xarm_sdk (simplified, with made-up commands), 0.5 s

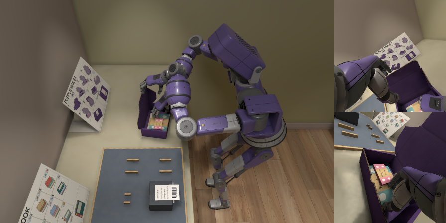R 476 -129 879, 0 0 -100, 83 56 1, 46, tips 14 16 124, 21 76 125, 4 77 125, -13 77 122. L 528 -73 1144, 16 -9 -98, -98 13 -17, 66, tips 15 -6 124, 21 -87 125, 4 -87 125, -12 -87 122. Base. Camera 447 903 2048, 0 -67 -74, -100 -1 1
right.set_servo_cartesian([476.4, -128.6, 878.6, 179.6, 0.0, 124.2])
right.set_gripper_position(404)
right.move_thumb(14.3, 15.7, 123.6)
right.move_index(20.6, 75.8, 124.8)
right.move_middle(4.0, 76.7, 124.7)
right.move_ring(-12.6, 77.3, 121.5)
left.set_servo_cartesian([527.6, -73.5, 1143.7, -170.3, -3.7, -98.4])
left.set_gripper_position(580)
left.move_thumb(15.1, -6.3, 124.1)
left.move_index(21.4, -86.7, 125.1)
left.move_middle(3.8, -87.0, 125.1)
left.move_ring(-12.4, -87.2, 121.7)
base.move(0.0, 0.0, 0.0)

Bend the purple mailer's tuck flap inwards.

right.set_servo_cartesian([475.4, -130.3, 866.8, 180.0, -0.2, 124.1])
right.set_gripper_position(256)
right.move_thumb(15.2, 27.2, 122.8)
right.move_index(20.6, 71.0, 124.7)
right.move_middle(4.0, 74.2, 124.6)
right.move_ring(-12.5, 76.9, 121.7)
left.set_servo_cartesian([538.4, -74.6, 1142.4, -170.4, -3.8, -98.4])
left.set_gripper_position(514)
left.move_thumb(15.2, -11.3, 124.1)
left.move_index(21.4, -81.7, 125.1)
left.move_middle(3.8, -83.0, 125.1)
left.move_ring(-12.4, -83.2, 121.7)
base.move(0.0, 0.1, 0.0)
